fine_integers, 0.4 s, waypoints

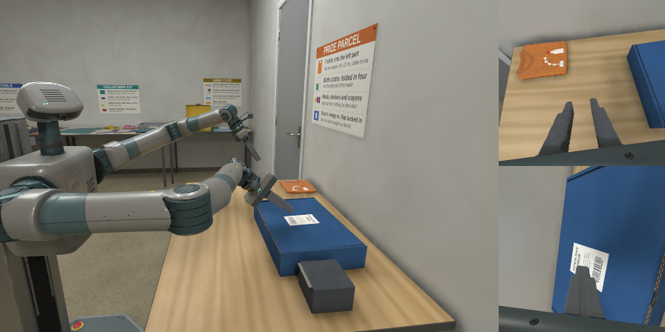R 827 6 887, 80 3 -60, -60 -3 -80, 0. L 765 411 990, 54 3 -84, 5 -100 0, 30. Base. Camera 557 -907 1302, 12 96 -26, 99 -13 1
82733,613,88740,-17043,16195,-8135,0,76509,41136,98983,-29946,-779,-8883,3041,0,0,0

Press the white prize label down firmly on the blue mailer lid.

88294,856,88618,-18536,17641,-6543,0,76516,41137,98976,-29948,-772,-8861,3041,-1,2,0
